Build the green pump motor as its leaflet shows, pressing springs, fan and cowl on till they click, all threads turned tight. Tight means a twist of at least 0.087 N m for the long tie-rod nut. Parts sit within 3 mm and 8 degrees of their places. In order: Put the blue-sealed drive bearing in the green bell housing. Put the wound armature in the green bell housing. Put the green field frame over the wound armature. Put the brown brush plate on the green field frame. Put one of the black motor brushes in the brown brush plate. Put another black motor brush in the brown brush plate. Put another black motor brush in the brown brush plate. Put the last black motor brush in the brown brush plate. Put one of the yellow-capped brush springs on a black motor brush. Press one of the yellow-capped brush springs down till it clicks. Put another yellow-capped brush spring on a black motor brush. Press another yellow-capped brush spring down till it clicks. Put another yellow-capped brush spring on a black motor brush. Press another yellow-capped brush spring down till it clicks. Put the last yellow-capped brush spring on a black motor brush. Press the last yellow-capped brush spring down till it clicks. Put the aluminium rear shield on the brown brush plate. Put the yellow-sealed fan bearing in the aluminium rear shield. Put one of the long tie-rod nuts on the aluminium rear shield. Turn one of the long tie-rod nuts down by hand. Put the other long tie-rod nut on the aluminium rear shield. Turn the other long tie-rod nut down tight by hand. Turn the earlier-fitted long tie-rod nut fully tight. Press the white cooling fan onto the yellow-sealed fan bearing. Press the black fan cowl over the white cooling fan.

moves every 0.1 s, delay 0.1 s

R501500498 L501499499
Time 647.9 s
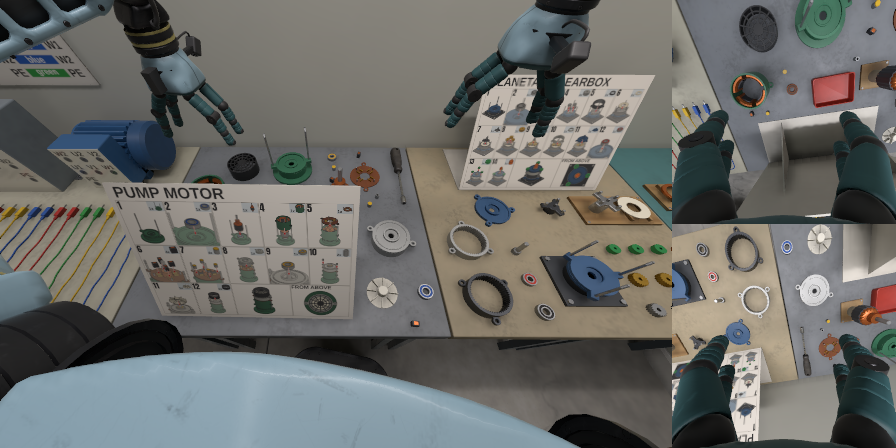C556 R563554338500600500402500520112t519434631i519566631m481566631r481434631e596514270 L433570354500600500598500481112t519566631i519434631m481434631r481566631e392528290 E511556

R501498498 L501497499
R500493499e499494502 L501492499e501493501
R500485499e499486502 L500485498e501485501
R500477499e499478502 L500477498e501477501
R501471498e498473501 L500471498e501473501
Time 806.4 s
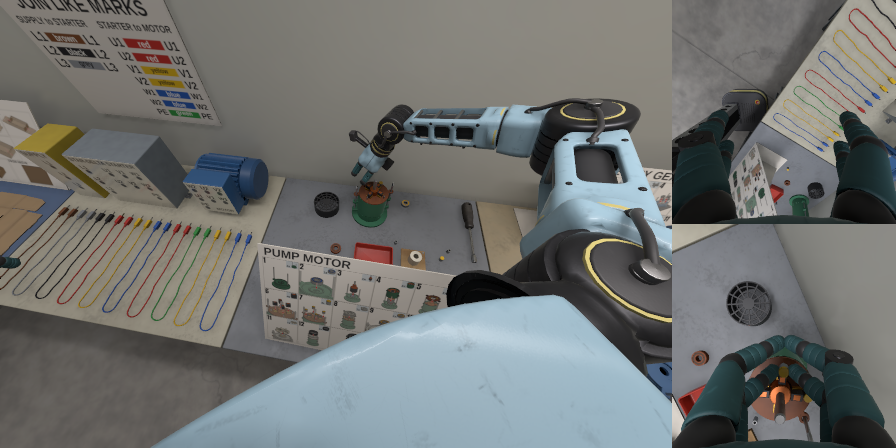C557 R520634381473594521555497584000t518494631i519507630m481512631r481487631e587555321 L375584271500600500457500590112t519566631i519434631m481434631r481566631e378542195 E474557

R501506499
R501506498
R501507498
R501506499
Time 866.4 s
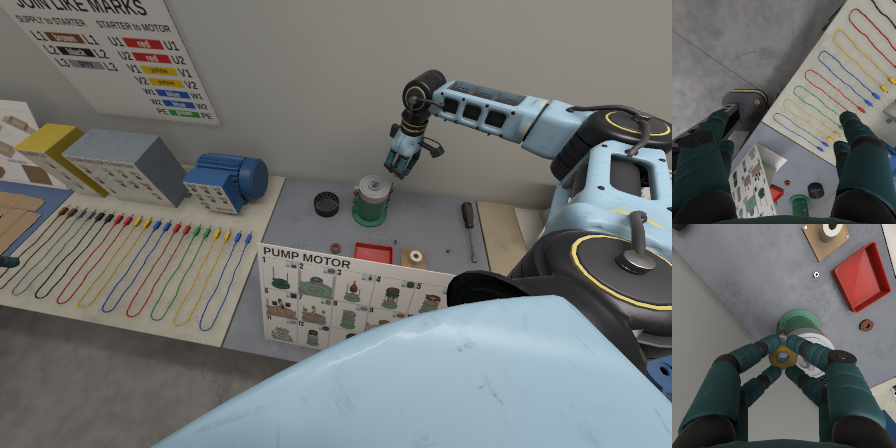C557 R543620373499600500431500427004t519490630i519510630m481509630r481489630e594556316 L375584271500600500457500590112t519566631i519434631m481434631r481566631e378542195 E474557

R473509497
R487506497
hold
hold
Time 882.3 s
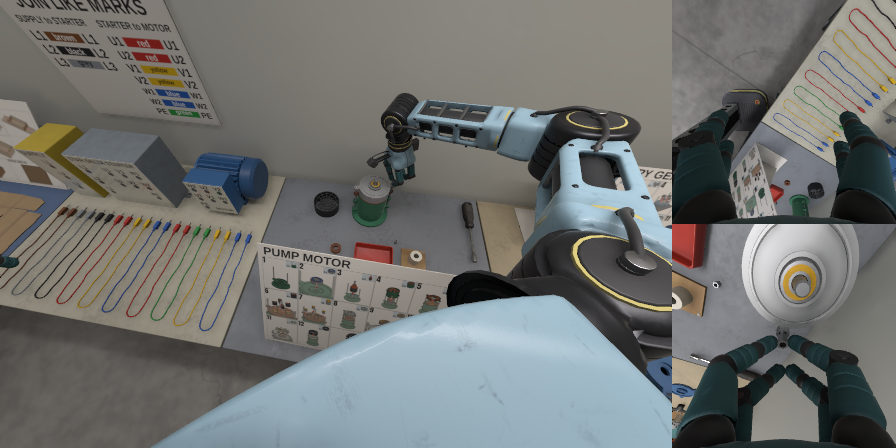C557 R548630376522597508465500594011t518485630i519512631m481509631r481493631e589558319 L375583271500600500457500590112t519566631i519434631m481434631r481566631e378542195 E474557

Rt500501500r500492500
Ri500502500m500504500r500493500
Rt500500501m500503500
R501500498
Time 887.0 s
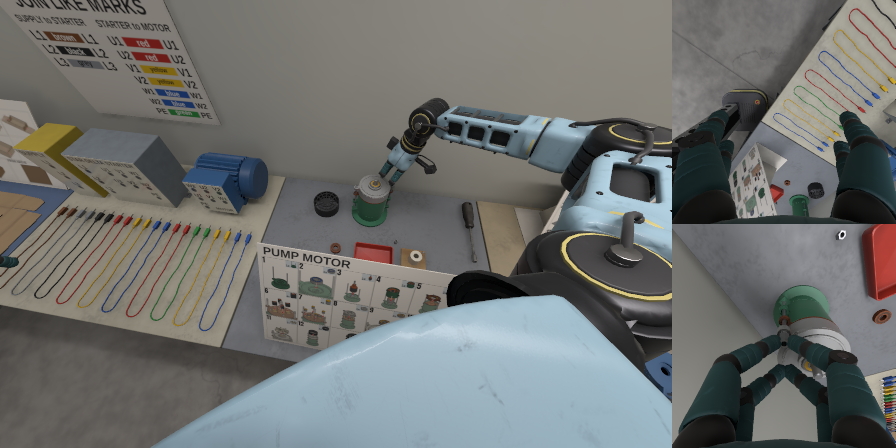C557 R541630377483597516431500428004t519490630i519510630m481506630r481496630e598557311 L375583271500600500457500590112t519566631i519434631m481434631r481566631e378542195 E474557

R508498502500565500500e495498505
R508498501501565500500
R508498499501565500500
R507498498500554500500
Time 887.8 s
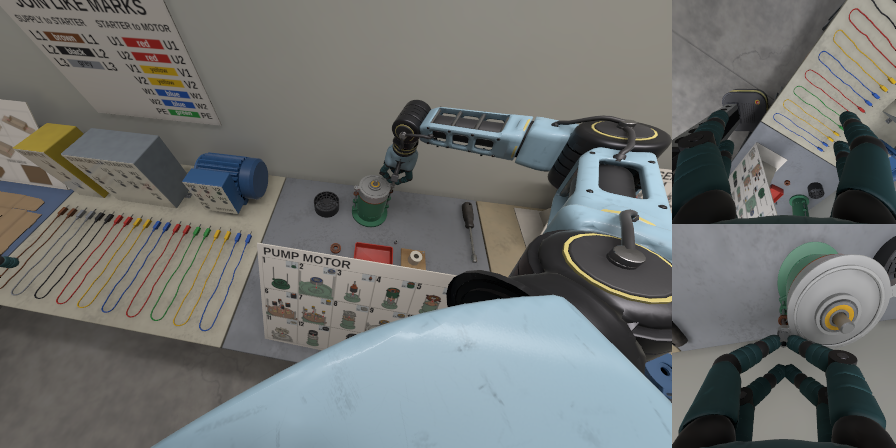C557 R546630378509597523406500534004t519490630i519510630m481506630r481496630e595558314 L375583271500600500457500590112t519566631i519434631m481434631r481566631e378542195 E474557

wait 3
R500497499
hold
hold
Rt500508496i500488494m500488494r500513493
Rt499500500i500501500m500499500r500499500
Rt500498500i500502500m500502500r500498500
Rt500496500i500504500m500504500r500496500
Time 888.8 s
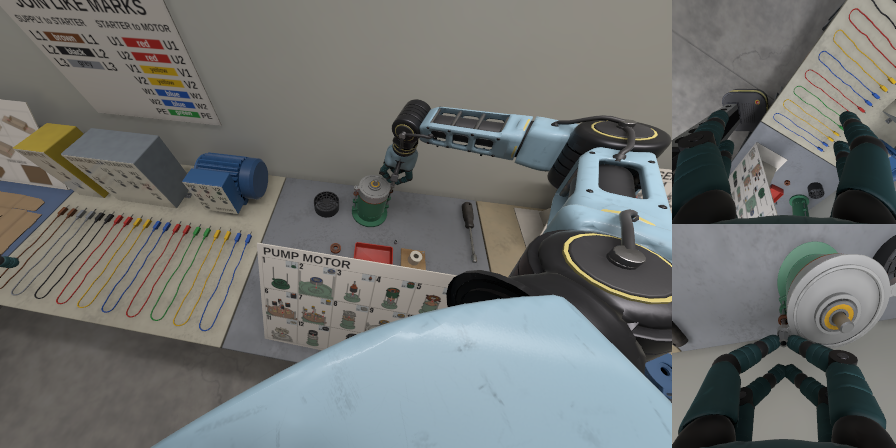C557 R546630378509597523406500534006t519489631i519511630m481507630r481495631e595558314 L375583271500600500457500590112t519566631i519434631m481434631r481566631e378542195 E474557

Rt500495500i500506500m500507500r500491500
Rt500495500m500507500r500491500
R500500499t500498500i500502500
Rm500503500r500496500
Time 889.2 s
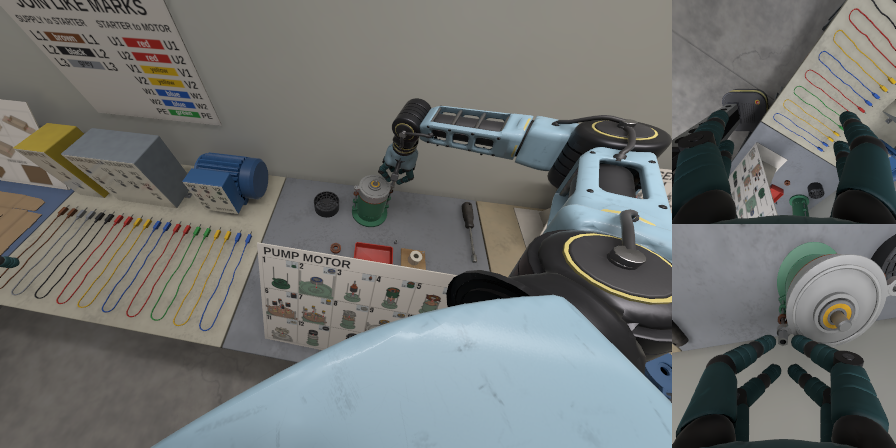C557 R546630379508597523406500534017t519483631i519516630m481513631r481487631e595558314 L375583271500600500457500590112t519566631i519434631m481434631r481566631e378542195 E474557

R499498499500488500500t500501500
R496496499500467500500m500501500
R494495499500447500500
R493495498500436500500
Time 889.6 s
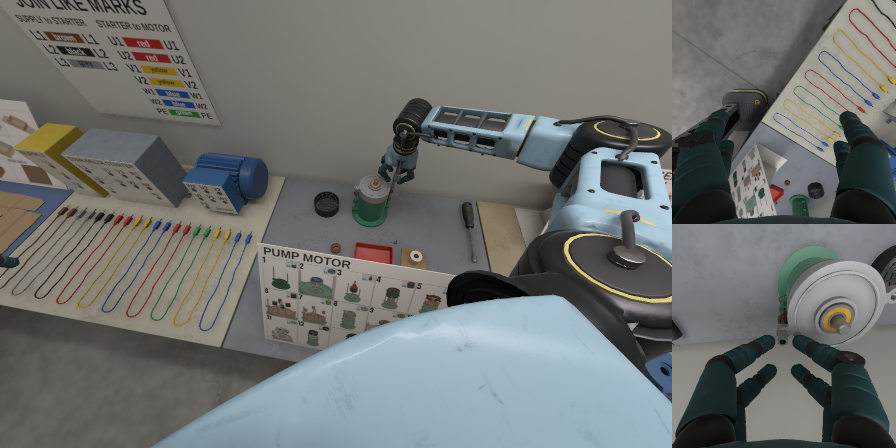C557 R545629378505597523402500521017t519483631i519517630m481516631r481484631e596558314 L375583271500600500457500590112t519566631i519434631m481434631r481566631e378542195 E474557

R493496497500433500500
R494498496500432501500
R494499495500432501500
R495499493500432501500e498498502
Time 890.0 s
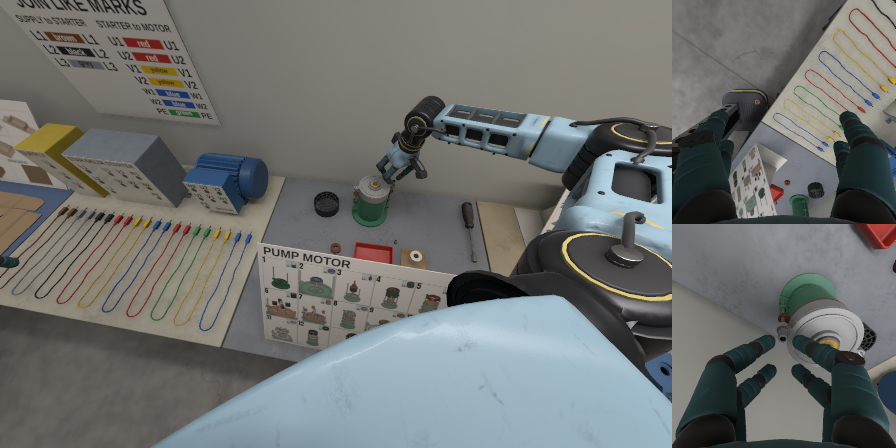C557 R542628378488597520415500448017t519484631i519517630m481516631r481484631e599557311 L375583271500600500457500590112t519566631i519434631m481434631r481566631e378542196 E474557

R496499492501432500500e494499506
R498499491501432500500e490500510
R499499491501432500500
R501499491500432500500
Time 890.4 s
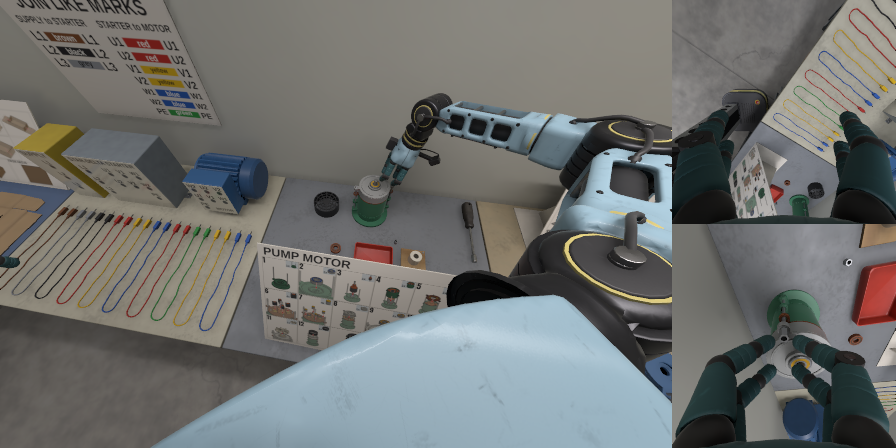C557 R540628375477597505479500402017t519484631i519517630m481516631r481483631e598557312 L375583271500600500457500590112t519566631i519434631m481434631r481566631e378542195 E474557

R502499491500432500500
R504500491500431500500
R506500492500431500500
R507500493500432500500
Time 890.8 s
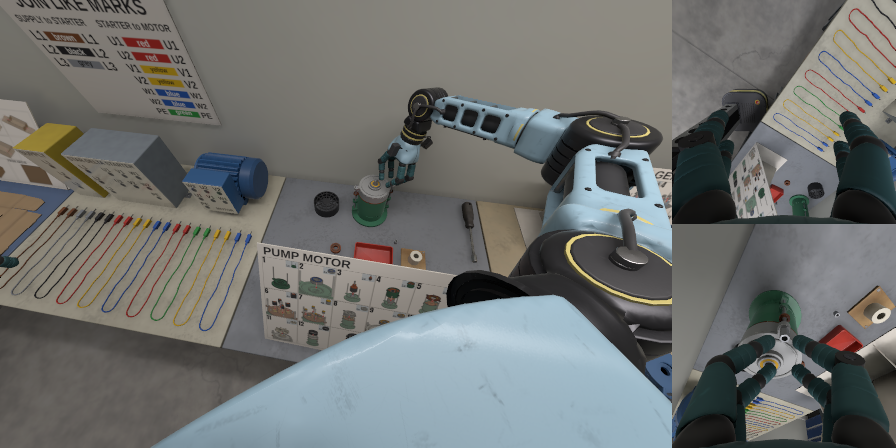C557 R541628372480597487556500417017t519484631i519517630m481516631r481483631e593558316 L375583271500600500457500590112t519566631i519434631m481434631r481566631e378542195 E474557

R508499495500432500500
R508499497500432500500
R508499499500432500500
R509499500500432500500e489496507
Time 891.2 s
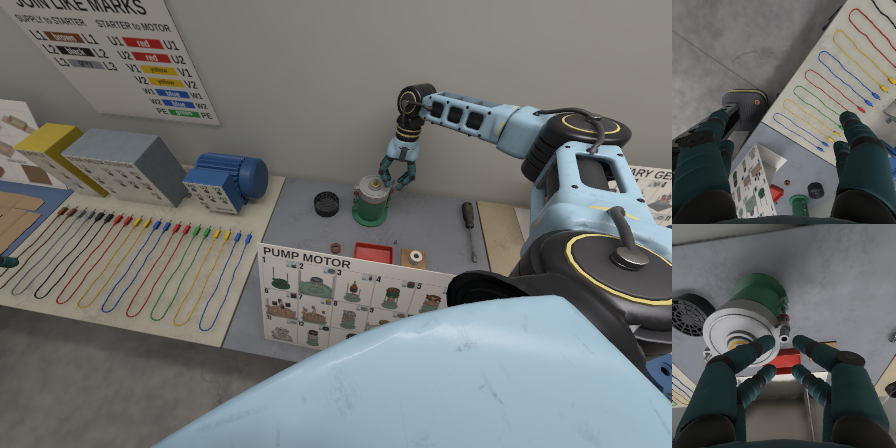C557 R544628370496597476599500483017t519484631i519517630m481516631r481483631e587559320 L375583271500600500457500590112t519566631i519434631m481434631r481566631e378542195 E474557

R509499501500432500500
R508499503500432500500
R507500504500432500500
R505501505500432500500
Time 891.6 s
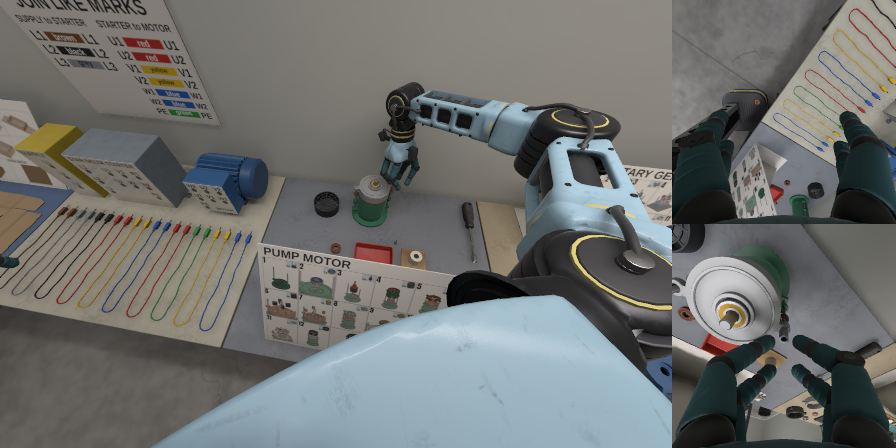C557 R547628371514597481581500559017t519484631i519517630m481516631r481483631e585558322 L376583271500600500457500590112t519566631i519434631m481434631r481566631e378542195 E474557

R504503507500433500500
R502504508500433500500
R501504506500444500500
R501502503500465500500
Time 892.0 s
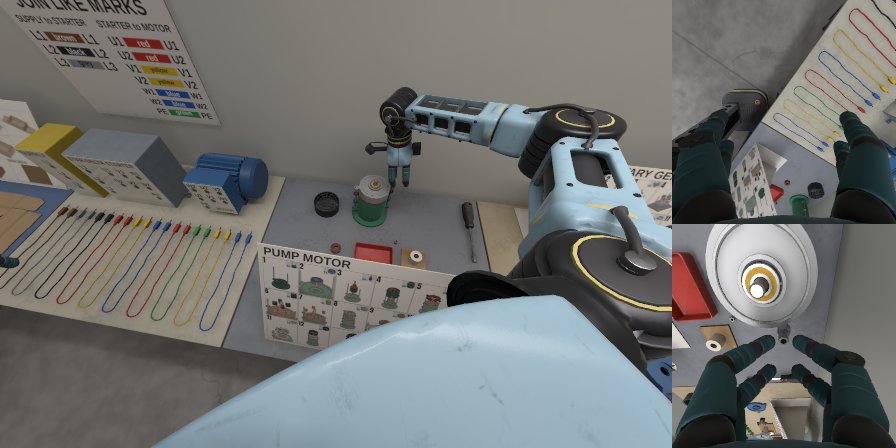C557 R549629374524597497513500599017t519484631i519517630m481516631r481483631e587558321 L376583271500600500457500590112t519566631i519434631m481434631r481566631e378542195 E474557

hold
hold
hold
R500500499
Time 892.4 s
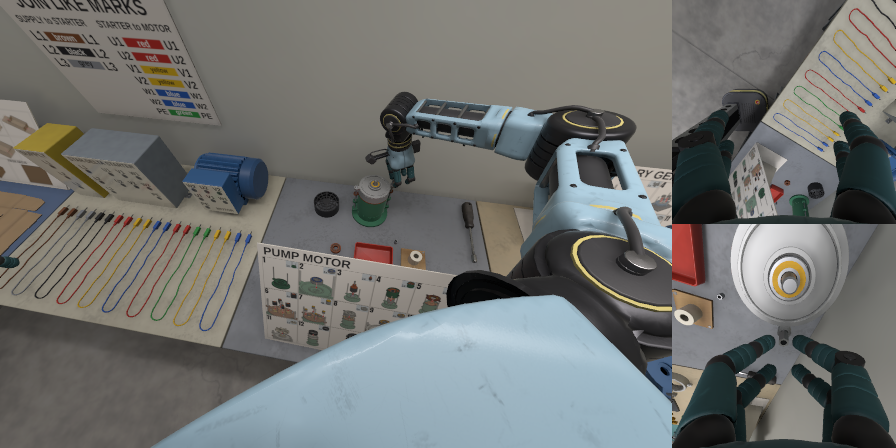C557 R549630375524597504483500598017t519484631i519517630m481516631r481483631e588558320 L375583271500600500457500590112t519566631i519434631m481434631r481566631e378542195 E474557

hold
hold
R501500499
R501501499
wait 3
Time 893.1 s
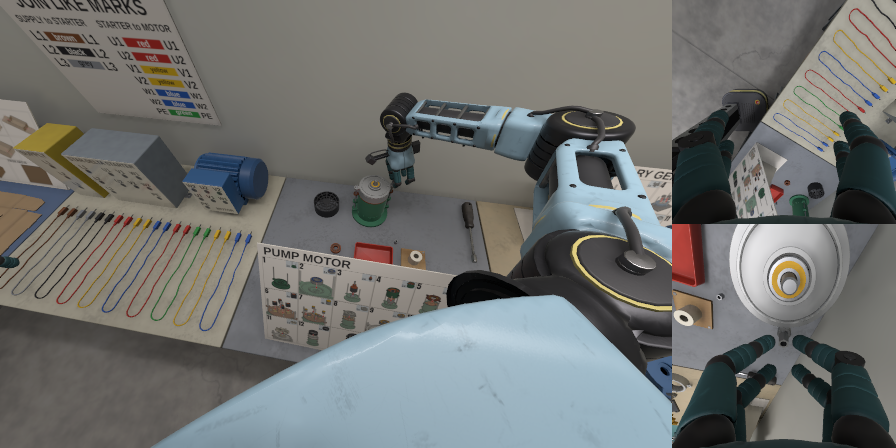C557 R549630375524597504483500599017t519484631i519517630m481516631r481483631e588558320 L375583271500600500457500590112t519566631i519434631m481434631r481566631e378542195 E474557

Rt500504500i500497500m500496500r500505500
hold
Rt500504500i500497501m500496500r500505500
Rt500504500i500497501m500496500r500505500
Rt500504500i500496500m500496500r500505500
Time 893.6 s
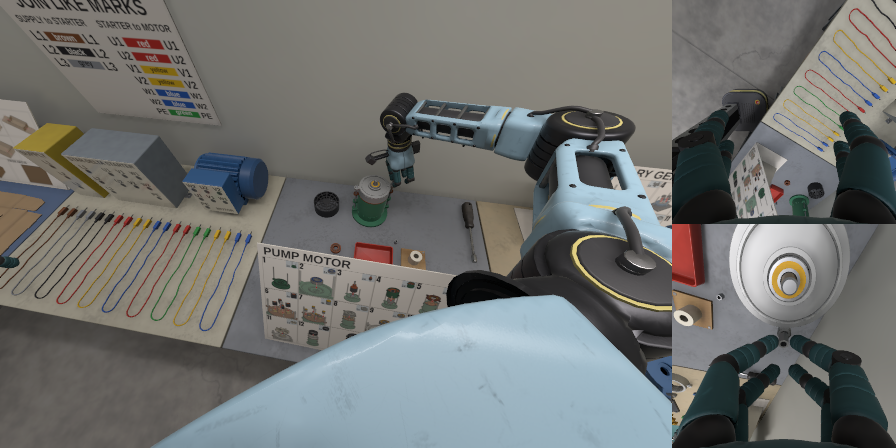C557 R549630375524597504483500599010t519487631i519514631m481512631r481488631e588558320 L375583271500600500457500590112t519566631i519434631m481434631r481566631e378542195 E474557

Rt500499500i500495500m500496500r500505500
Ri500499500m500496500r500505500
Rm500496501
Rm500496501
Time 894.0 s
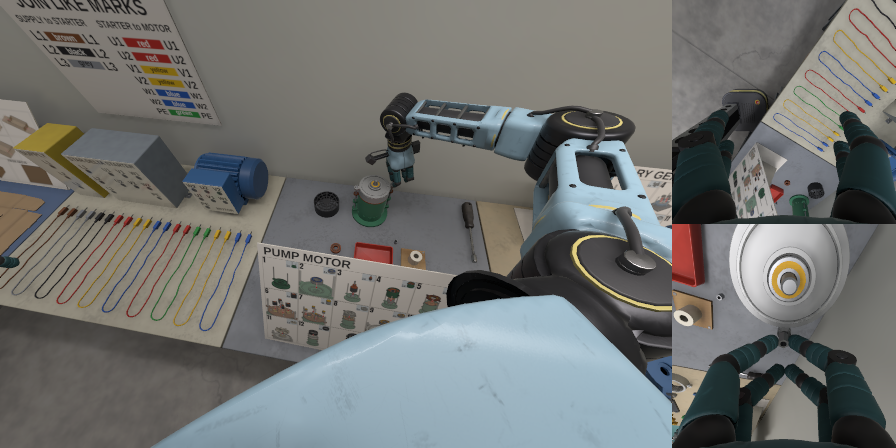C557 R549630375524597504483500599009t519487631i519512632m481508631r481494631e588558320 L375583271500600500457500590112t519566631i519434631m481434631r481566631e378542195 E474557

Rt500507498i500490496m500492496r500509496
Rt500513495i500480491m500484490r500518490
Rt500517492i500474486m500477485r500525484
R501499498500503500500
R501499496500520500500i500475486
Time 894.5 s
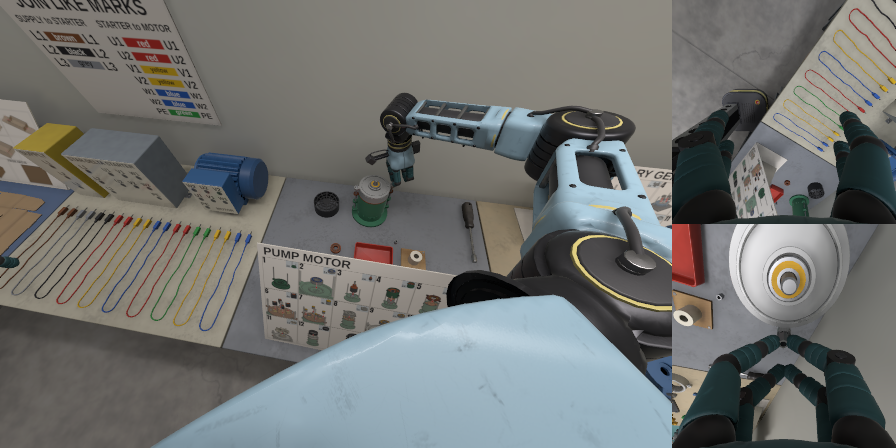C557 R549630375524597504483500599004t519489630i519510631m481506630r481495631e588558320 L375583271500600500457500590112t519566631i519434631m481434631r481566631e378542195 E474557

R501499494500540500500
R500499492500555500500e489500507
R498499491500561500500
R497499492500563500500
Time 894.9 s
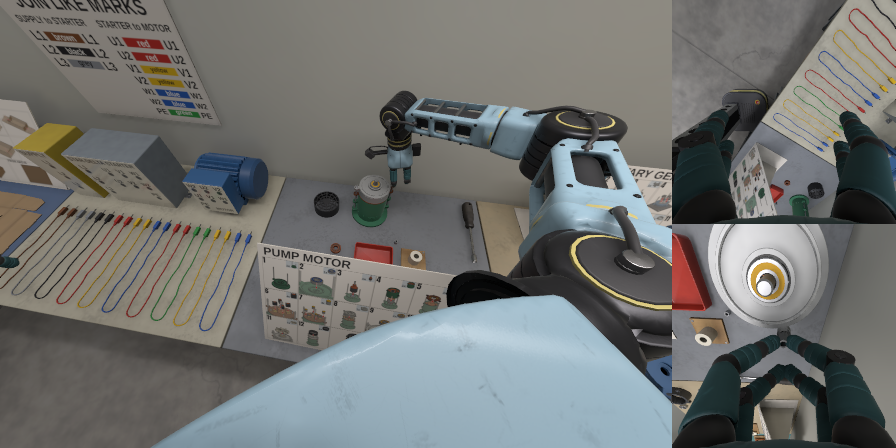C557 R549630373523597495520500598004t519490630i519510631m481506630r481496630e586558321 L376583271500600500457500590112t519566631i519434631m481434631r481566631e378542195 E474557

R496499492500563500500
R495499493500563500500
R494499494500563500500
R493499496500563500500
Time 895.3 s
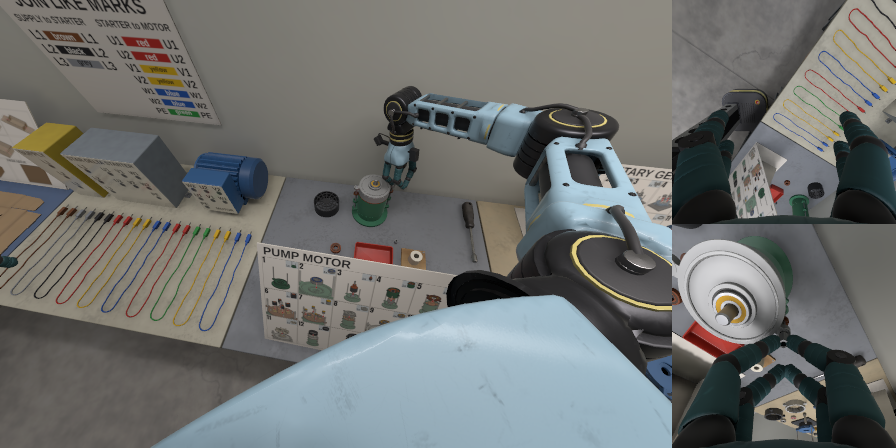C557 R547630371514597480581500558004t519490630i519510631m481506630r481496630e585559322 L376583271500600500457500590112t519566631i519434631m481434631r481566631e378542195 E474557

R492499497500563500500
R492499499500563500500
R492500500500563500500
R493499502500563500500
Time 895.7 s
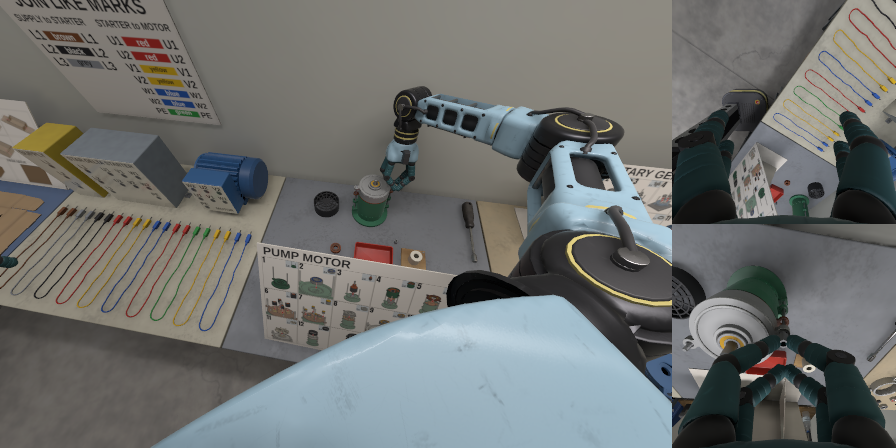C557 R544630370497597476599500488004t519490630i519510631m481506630r481496630e587560320 L375583271500600500457500590112t519566631i519434631m481434631r481566631e378542195 E474557

R493499503500563500500
R494499505500563500500e515495489
R495499506500563500500e514493490
R497499507500563500500
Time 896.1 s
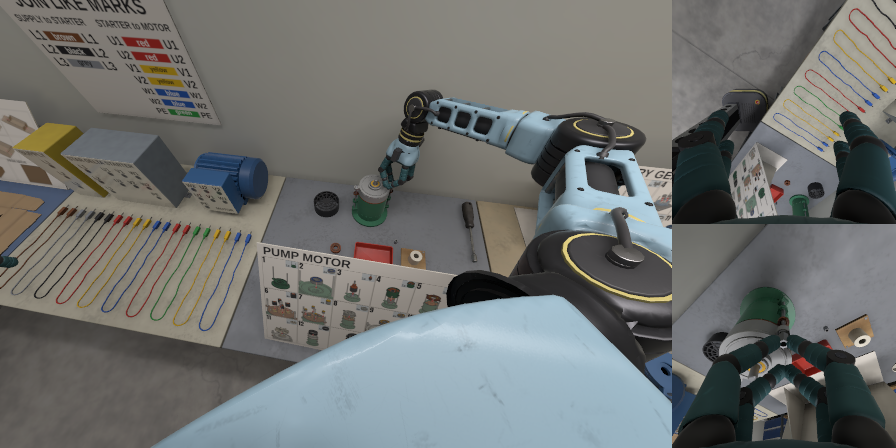C557 R541630372482597485564500423004t519490630i519510631m481506630r481496630e592559317 L375583271500600500457500590112t519566631i519434631m481434631r481566631e378542195 E474557

R498499507500563500500
R500500507500563501500
R501500507500563501500
R503499507500563501500
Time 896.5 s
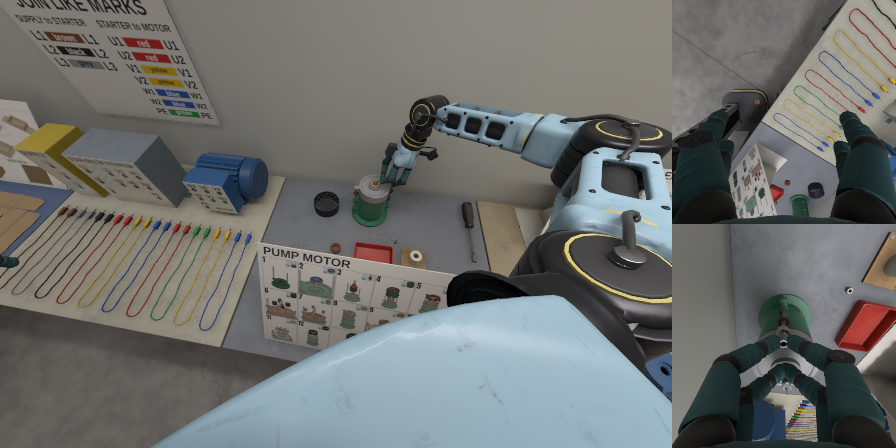C557 R540630375476597501495500400004t519490630i519510631m481506630r481496630e596558314 L375583271500600500457500590112t519566631i519434631m481434631r481566631e378542196 E474557

R504499507500563500500
R505499506500563500500
R506500505501563500500
R507500503501563500500
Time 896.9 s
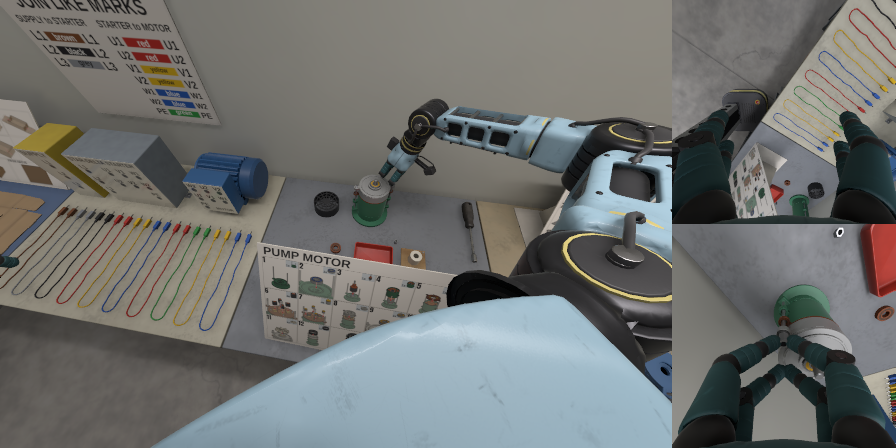C557 R541630377483597517429500430004t519490630i519510631m481506630r481496630e599557312 L375583271500600500457500590112t519566631i519434631m481434631r481566631e378542196 E474557

R508500502500563500500
R508500500500563500500e491501508
R508499499500560500500e489499510
R506499499501543500500e492500507
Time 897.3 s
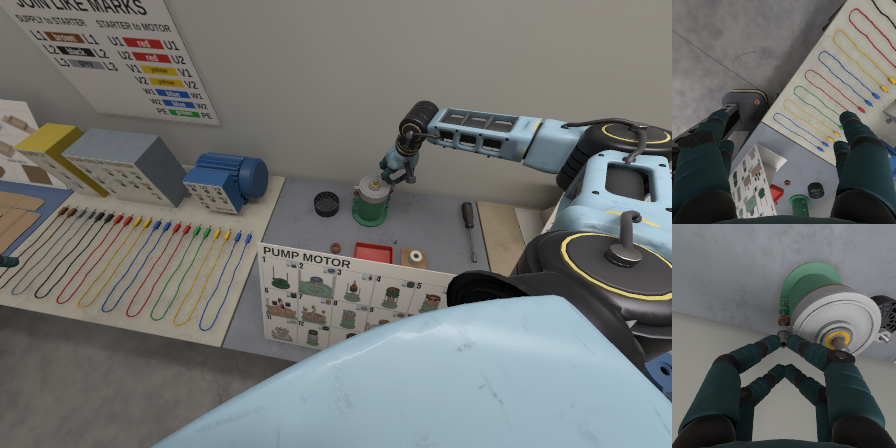C557 R544631379499597524400500497004t519490630i519510631m481506630r481496630e597558313 L375583271500600500457500590112t519566631i519434631m481434631r481566631e378542196 E474557

hold
hold
hold
hold
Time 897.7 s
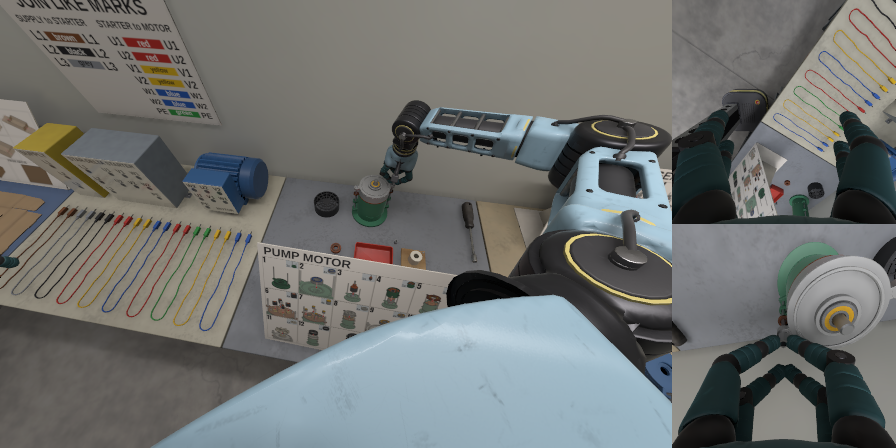C557 R546631378508597523406500534004t519490630i519510631m481506630r481496630e595558315 L375583271500600500457500590112t519566631i519434631m481434631r481566631e378542196 E474557

Rt500511495i500480490m500483490r500518490
Rt500504498i500493497m500494497r500506497
Rt500499500i500501500m500501500r500499500
Rt500497500i500503500m500503500r500497500
R501500499t500496500i500505500m500505500r500495500
Rt500494500i500506500m500507500r500491500
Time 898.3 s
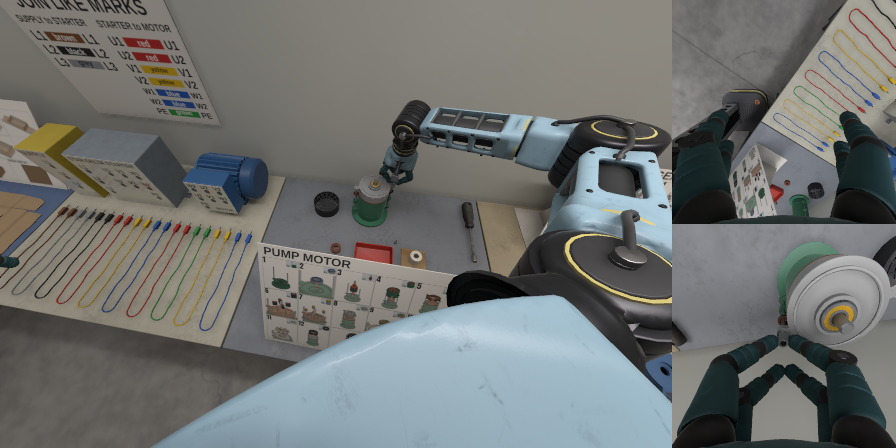C557 R546630379508597523406500534009t519487630i519512631m481509631r481493631e595558315 L375583271500600500457500590112t519566631i519434631m481434631r481566631e378542196 E474557

Rt500497500i500504500m500507500r500491500
hold
R500499499500497500500
R497497499500478500500
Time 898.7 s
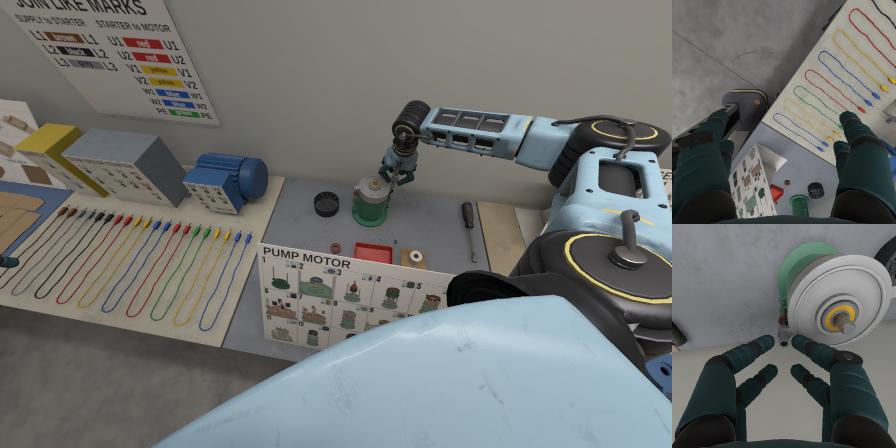C557 R546631378508597523406500534017t519483630i519516631m481516631r481484631e595558314 L375583271500600500457500590112t519566631i519434631m481434631r481566631e378542195 E474557

R494496499500457500500i500502500
R493495499500440500500
R493495498500434500500i500501500
R493497496500432500500i500499500
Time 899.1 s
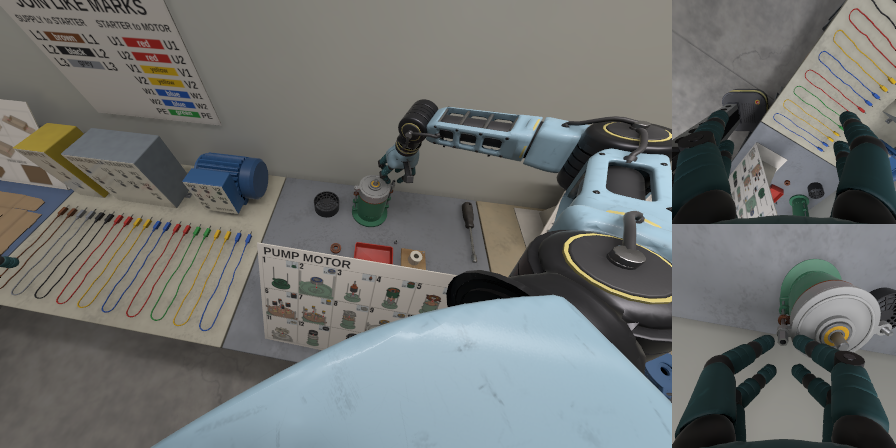C557 R544630378497597524401500485018t519483630i519517631m481516631r481484631e598557313 L375583271500600500457500590112t519566631i519434631m481434631r481566631e378542195 E474557

R494498495500432500500i500499500
R494499494500432500500
R495499493500432500500
R497499492500432501500e492499508
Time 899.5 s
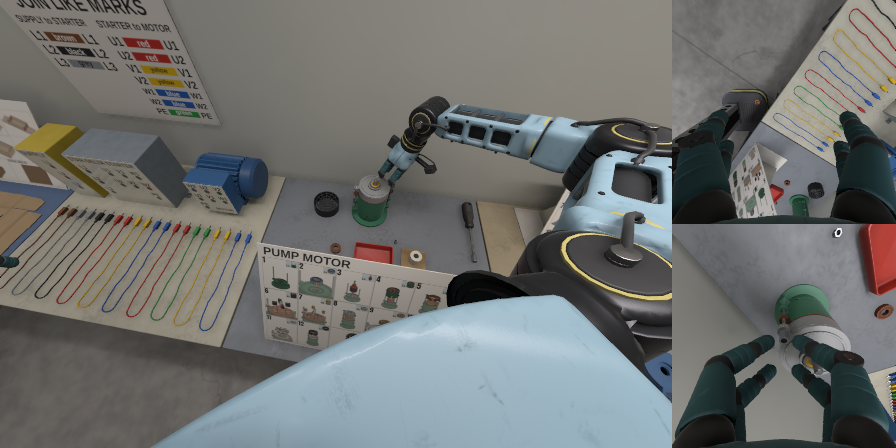C557 R541629377481597514442500418018t519483630i519516631m481516631r481483631e599557311 L375583271500600500457500590112t519566631i519434631m481434631r481566631e378542195 E474557

R498499491500432501500e489501510
R501499491500432501500e487502511
R502500490500432500500e484504513
R504500491501432500500
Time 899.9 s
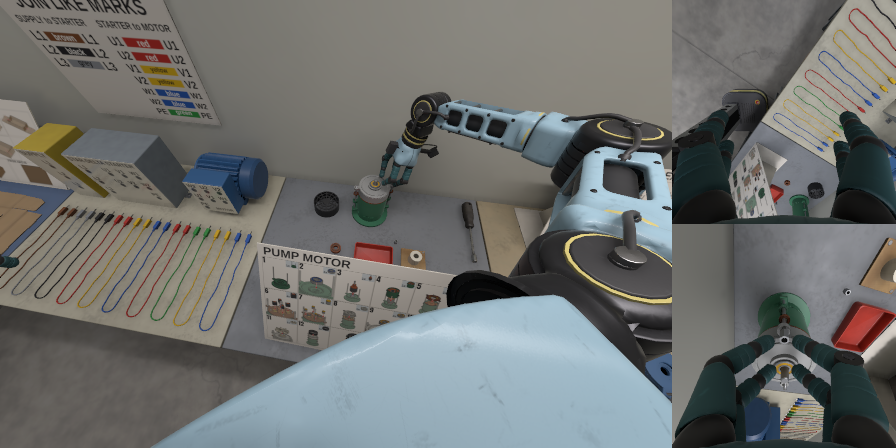C557 R540629374476597495519500402017t519483630i519516631m481516631r481483631e596558314 L375583271500600500457500590112t519566631i519434631m481434631r481566631e378542195 E474557

R504500492501431500500
R505499493500431500500
R507499494500432500500
R508499495500432500500
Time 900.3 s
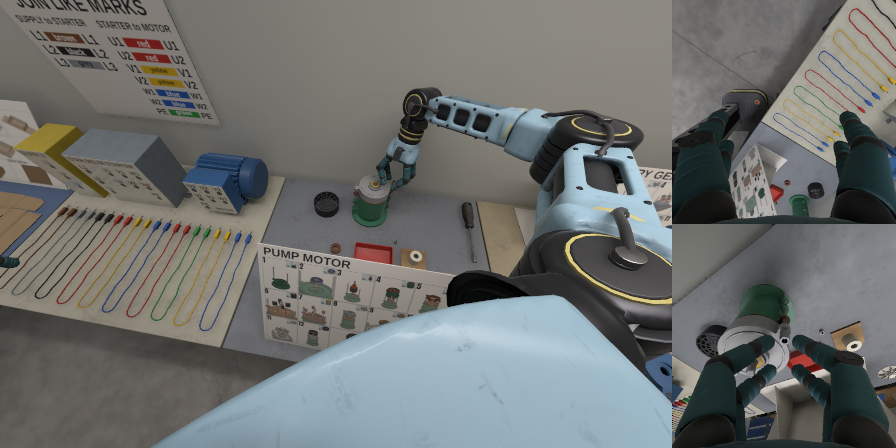C557 R542629371487597480584500446017t519483630i519516631m481516631r481483631e590559318 L375583271500600500457500590112t519566631i519434631m481434631r481566631e378542195 E474557

R509499497500432500500
R509499499500432500500
R508499501500432500500
R508500502500432500500
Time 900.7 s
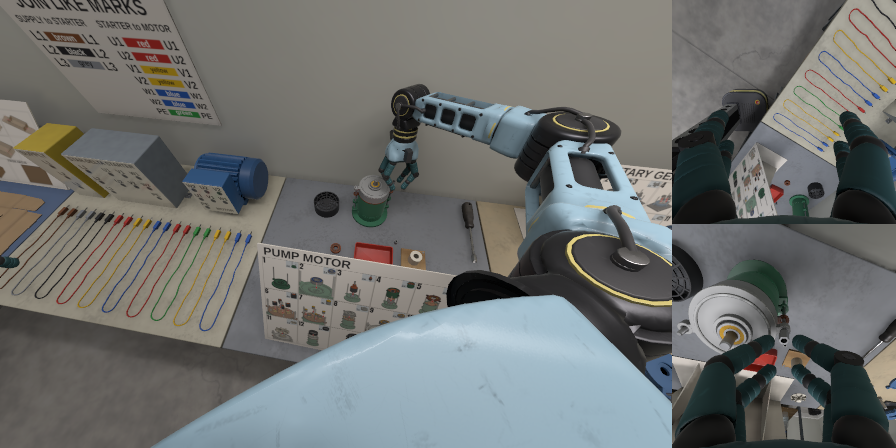C557 R546629370505597477597500523017t519483630i519516631m481516631r481483631e586560321 L376583271500600500457500590112t519566631i519434631m481434631r481566631e378542195 E474557

R507500504500432499500e497495502
R506501505500432499500e500493501
R505501506500432500500
R503503507500433500500
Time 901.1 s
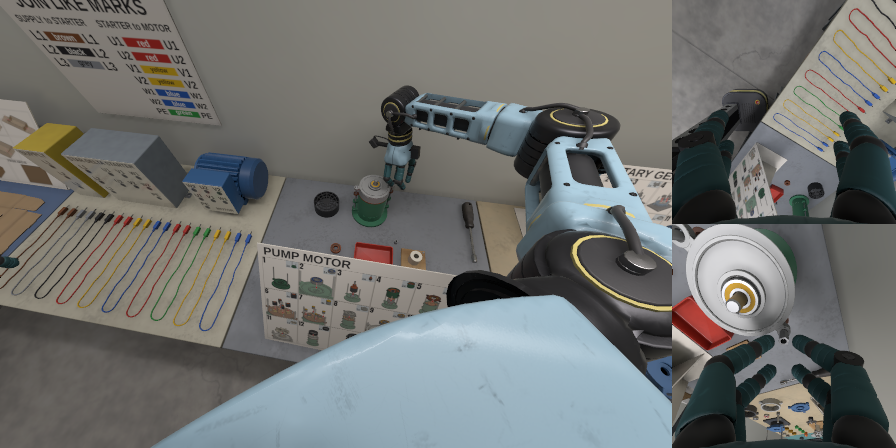C557 R548629372521597488550500586017t519483630i519516631m481516631r481483631e585558322 L376583271500600500457500590112t519566631i519434631m481434631r481566631e378542195 E474557

R502504507500436500500
R501503505500455500500
R501502502500476500500
hold
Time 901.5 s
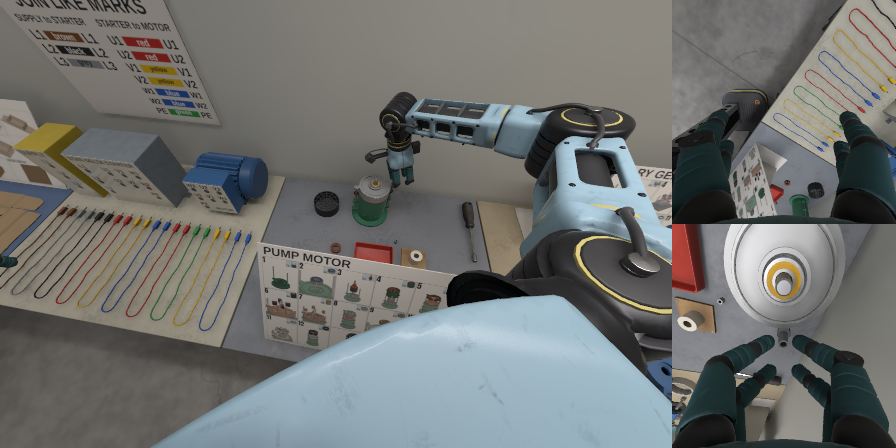C557 R549630375524597504486500599017t519483630i519516631m481516631r481483631e587557320 L375583271500600500457500590112t519566631i519434631m481434631r481566631e378542195 E474557

hold
hold
R500499499
R500498499
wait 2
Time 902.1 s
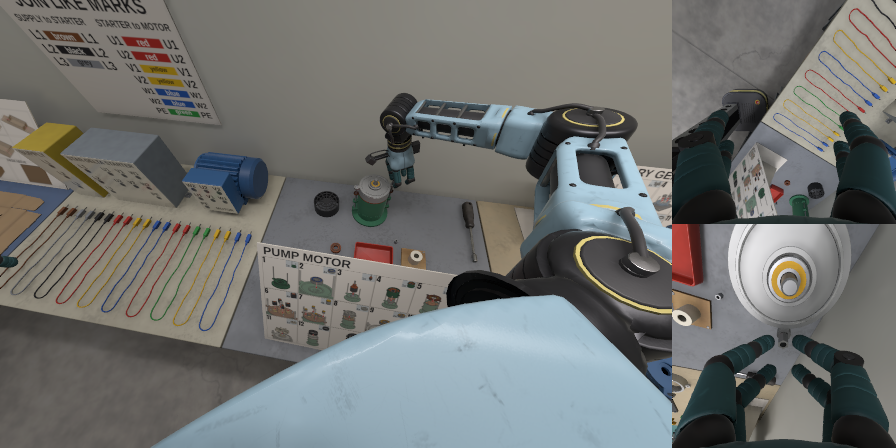C557 R549630375524597504482500598017t519483630i519516631m481516631r481483631e588557320 L375583271500600500457500590112t519566631i519434631m481434631r481566631e378542195 E474557

hold
Rt500504500i500495500m500496500r500504500
hold
Rr500504500
Rt500504500i500495500m500496500r500504500
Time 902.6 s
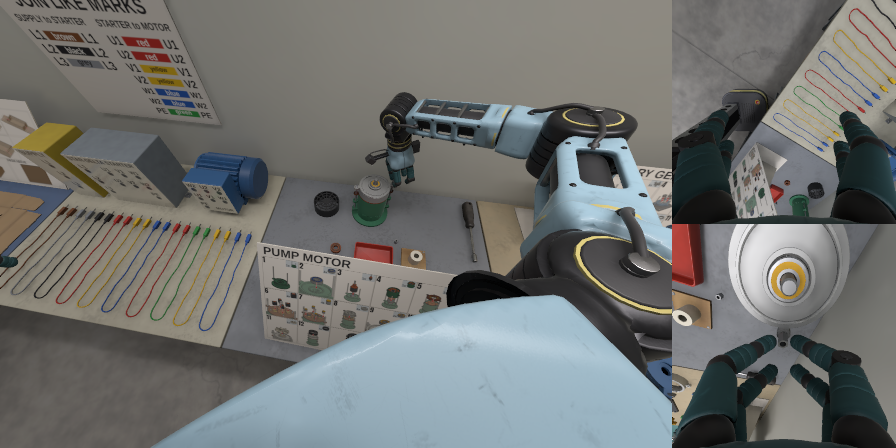C557 R549630375524597504483500598012t519486630i519513631m481514631r481486631e588557320 L375583271500600500457500590112t519566631i519434631m481434631r481566631e378542195 E474557

Ri500495500m500496500r500504500
Rt500499500i500500501m500496500r500504500
Ri500501499m500496500r500504500
Ri500500499m500496500r500504500
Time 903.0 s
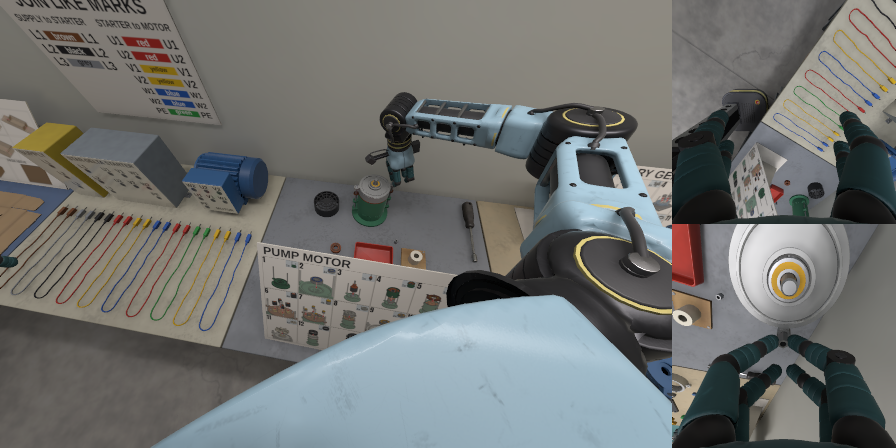C557 R548630375524597504483500598008t519487631i519511632m481510631r481490631e588557320 L375583271500600500457500590112t519566631i519434631m481434631r481566631e378542195 E474557

Rm500496500r500504500
Rt500502499i500495498m500497498r500503498
Rt500509497i500485494m500488494r500513494
Rt500515494i500477488m500479488r500521488
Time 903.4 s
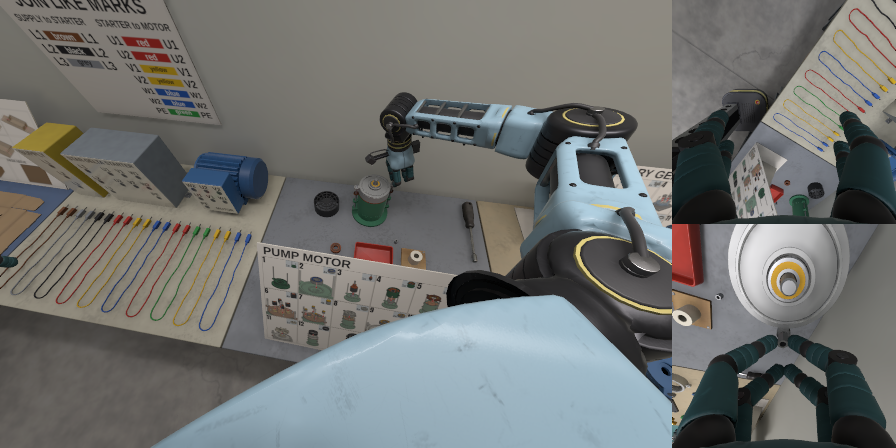C557 R549630375524597504483500598008t519487630i519511631m481507630r481493631e588557320 L375583271500600500457500590112t519566631i519434631m481434631r481566631e378542195 E474557

R501499498500503500500t500515493i500475486m500478486r500523486
R501499495500520500500
R501499493500540500500m500478487
R500499491500555500500
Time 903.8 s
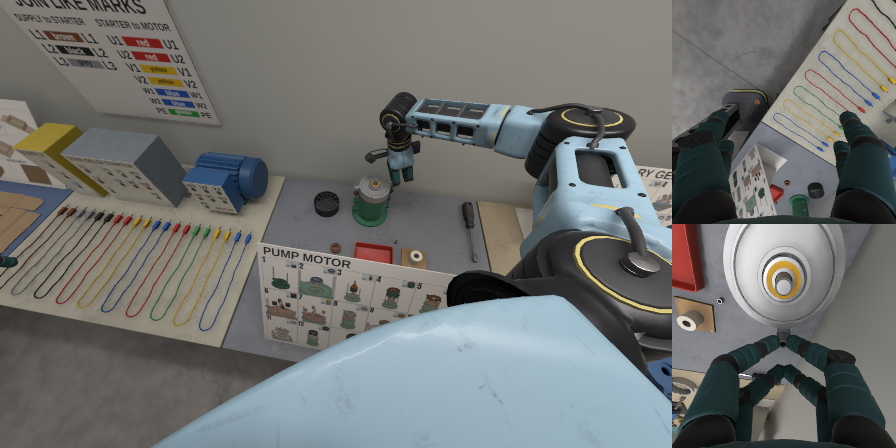C557 R549630375524597501495500600004t519489630i519509630m481505630r481495630e588557320 L376583271500600500457500590112t519566631i519434631m481434631r481566631e378542195 E474557

R498499491500561500500
R497499491500563500500
R495499492500563500500
R494499493500563500500
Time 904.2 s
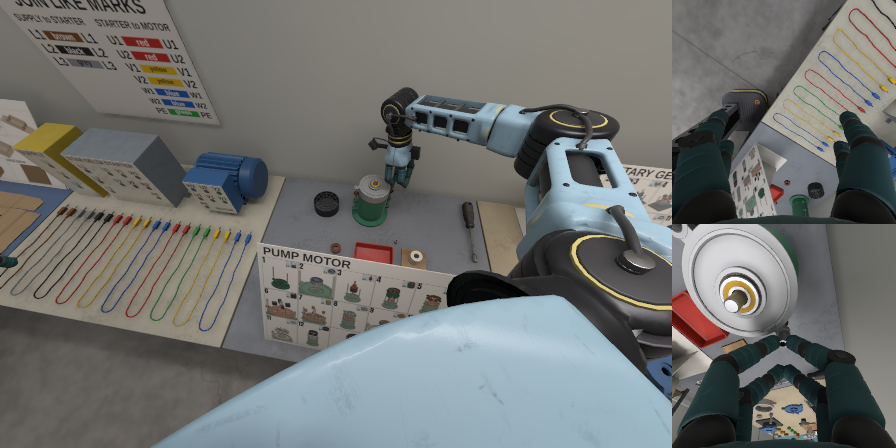C557 R548630372519597485562500579004t519489630i519509630m481505630r481495630e585559321 L376583271500600500457500590112t519566631i519434631m481434631r481566631e378542195 E474557

R493499494500563500500
R492499495500563500500e503499498
R492499497500563500500
R491499498500562500500
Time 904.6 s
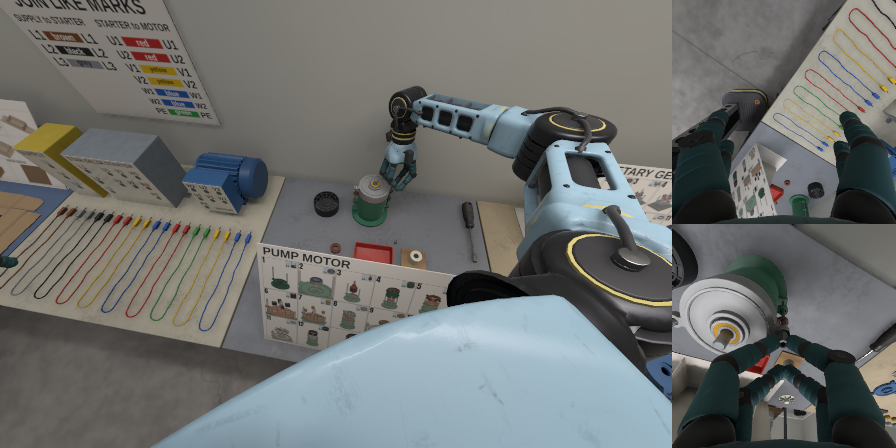C557 R545631370504597476599500516004t519489629i519509630m481505630r481495630e585560321 L375583271500600500457500590112t519566631i519434631m481434631r481566631e377542195 E474557

R492499500500562500500
R492499502500563500500
R492499503500563500500
R493499504500563500500
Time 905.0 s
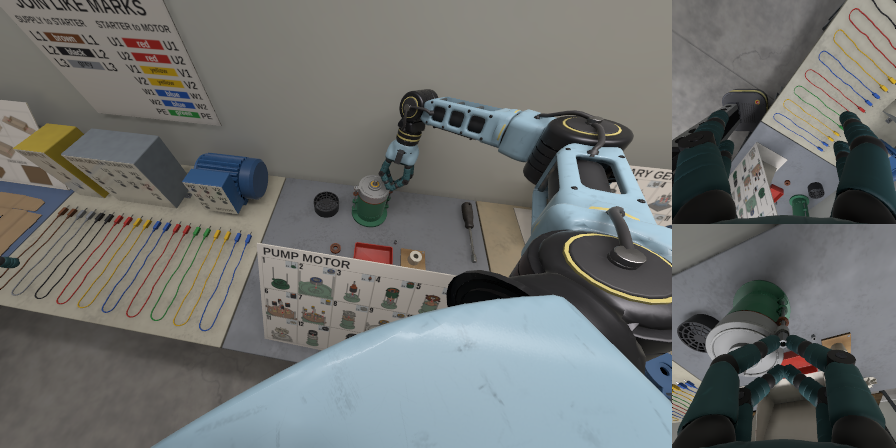C557 R542631371487597480583500445004t519489629i519509630m481505630r481495630e588560319 L375583271500600500457500590112t519566631i519434631m481434631r481566631e377542195 E474557

R494499506501563500500
R496499507501563500500
R497499507500563500500
R499499508500563501500
